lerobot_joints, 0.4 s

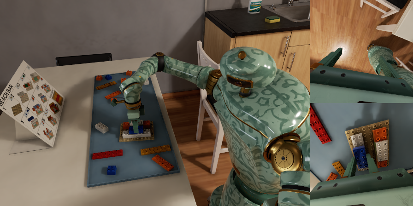R joints 123 53 -94 110 -119 113 32, 547 -245 61, -1 0 -100, -20 -98 0, 30. L joints 53 141 -23 126 163 -94 35, 352 432 194, 0 0 -100, 0 -100 0, 110. Torso joints 97. Base. Camera 657 638 792, -19 -81 -56, -97 26 -5
{"right_j1.pos": 122.8, "right_j2.pos": 52.6, "right_j3.pos": -93.7, "right_j4.pos": 109.8, "right_j5.pos": -119.2, "right_j6.pos": 112.5, "right_j7.pos": 32.2, "right_grip.pos": 28, "left_j1.pos": 52.6, "left_j2.pos": 141.2, "left_j3.pos": -23.2, "left_j4.pos": 125.7, "left_j5.pos": 163.1, "left_j6.pos": -94.0, "left_j7.pos": 35.0, "left_grip.pos": 100, "t1.pos": 97.4, "forward.pos": 0.0, "left.pos": 0.0, "turn_left.pos": 0.0}

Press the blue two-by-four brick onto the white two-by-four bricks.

{"right_j1.pos": 122.6, "right_j2.pos": 52.8, "right_j3.pos": -93.7, "right_j4.pos": 110.0, "right_j5.pos": -119.3, "right_j6.pos": 112.3, "right_j7.pos": 32.2, "right_grip.pos": 19, "left_j1.pos": 52.6, "left_j2.pos": 141.2, "left_j3.pos": -23.2, "left_j4.pos": 125.7, "left_j5.pos": 163.1, "left_j6.pos": -94.0, "left_j7.pos": 35.0, "left_grip.pos": 100, "t1.pos": 97.5, "forward.pos": -0.2, "left.pos": 0.1, "turn_left.pos": 0.0}
